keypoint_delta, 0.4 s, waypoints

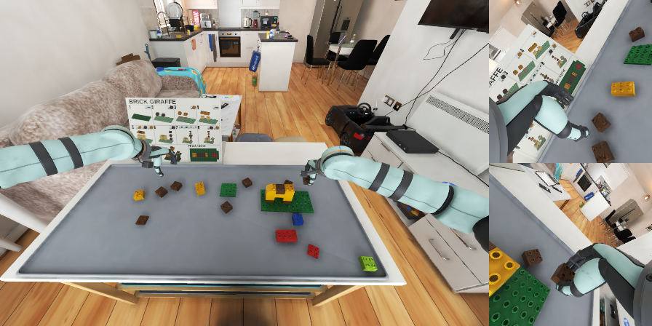R 244 471 417, 0 100 1, 10 -1 99, 30, tips 13 19 104, 18 61 105, 3 62 105. L -283 429 433, 0 100 0, -36 0 -93, 55, tips 12 -5 104, 18 -73 106, 3 -74 105. Base. Head 0 31. Camera 553, 0 68 73, 100 0 0

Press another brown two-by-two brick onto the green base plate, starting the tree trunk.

R495516448502499512496500482t501505499i500497499m500500500 L500500500t500500500i499500500m500500500 B500500500
